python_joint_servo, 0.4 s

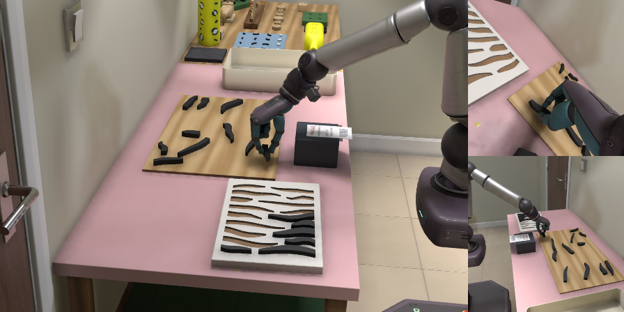R joints -25 17 -41 108 53 36 -67, 538 -13 51, 0 0 -100, 95 31 0, 3, tips 15 34 124, 16 59 125, 7 44 68, -10 40 60, -21 40 54. Torso joints 468. Base. Camera 428 1575 774, 11 -90 -42, -99 -13 2
arm.servo_j([-0.441, 0.296, -0.709, 1.891, 0.925, 0.624, -1.170])
arm.gripper.move(0.003)
arm.move_thumb(0.015, 0.034, 0.124)
arm.move_index(0.016, 0.059, 0.125)
arm.move_middle(0.007, 0.044, 0.068)
arm.move_ring(-0.010, 0.040, 0.060)
arm.move_little(-0.021, 0.040, 0.054)
torso.move(0.468)
base.move(0.000, 0.000, 0.000)

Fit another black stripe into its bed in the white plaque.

arm.servo_j([-0.992, 0.172, -1.031, 1.931, 0.322, 0.494, -0.239])
arm.gripper.move(0.000)
arm.move_thumb(0.016, 0.041, 0.122)
arm.move_index(0.017, 0.051, 0.123)
arm.move_middle(0.007, 0.044, 0.063)
arm.move_ring(-0.010, 0.042, 0.057)
arm.move_little(-0.021, 0.041, 0.051)
